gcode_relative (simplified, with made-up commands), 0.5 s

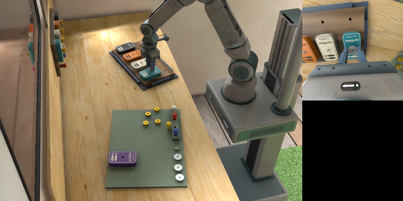R 423 -274 80, -1 0 -100, -29 96 0, 29. Base. Camera 767 1180 1174, -17 -73 -66, -97 24 -1

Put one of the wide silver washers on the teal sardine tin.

G91 G1 X0.3 Y0.4 Z-15.4 A0.0 B0.0 C0.0 S25.3
